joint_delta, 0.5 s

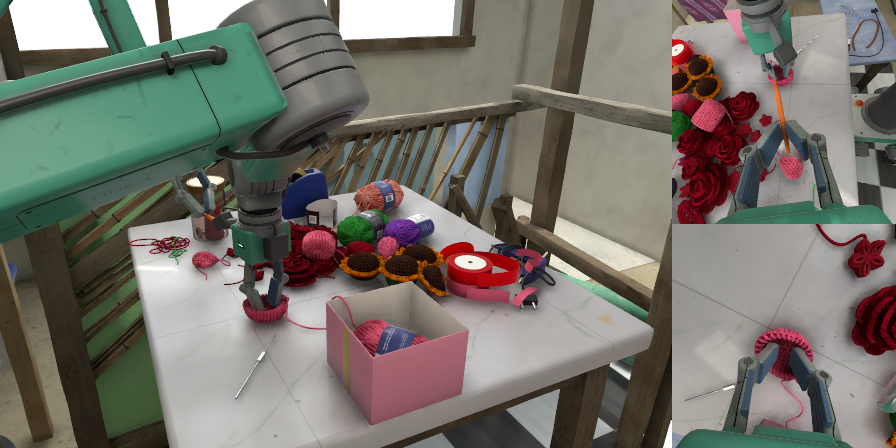R joints 105 0 59 91 -74 -60 -21, 447 31 26, 0 0 -100, 97 25 0, 17. L joints 145 14 -4 130 -106 38 22, 406 205 129, 17 -69 -71, -97 -24 0, 7. Torso joints 196. Camera 219 -646 458, 43 82 -39, 89 -46 0

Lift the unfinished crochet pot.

R488498497494492502500520 L500500500500500500500494
